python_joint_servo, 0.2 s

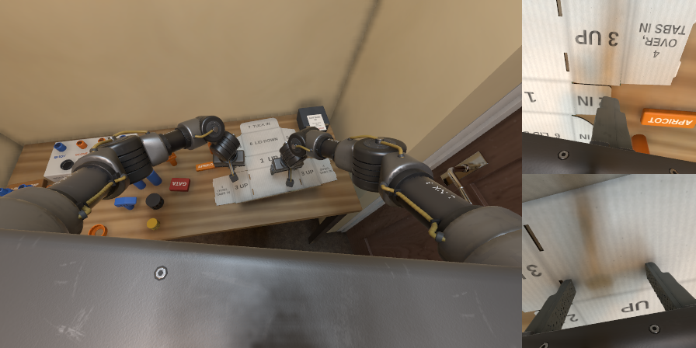R joints 55 0 -100 41 -43 -21 108, 571 -58 17, 24 8 -97, -30 95 0, 88. L joints 49 16 -74 65 -61 -44 128, 542 152 62, 20 3 -98, -13 99 0, 0. Torso joints 917. Base. Head 4 62. Camera 109 5 834, 47 3 -88, 7 -100 0
right.servo_j([0.957, 0.001, -1.744, 0.722, -0.743, -0.363, 1.879])
right.gripper.move(0.088)
left.servo_j([0.847, 0.281, -1.296, 1.131, -1.073, -0.760, 2.226])
left.gripper.move(0.000)
torso.move(0.917)
base.move(0.000, 0.000, 0.000)
head.move(0.071, 1.083)

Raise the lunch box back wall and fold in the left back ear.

right.servo_j([0.935, -0.029, -1.758, 0.639, -0.720, -0.319, 1.841])
left.servo_j([0.848, 0.254, -1.271, 0.961, -1.010, -0.709, 2.218])
torso.move(0.915)
head.move(0.069, 1.083)
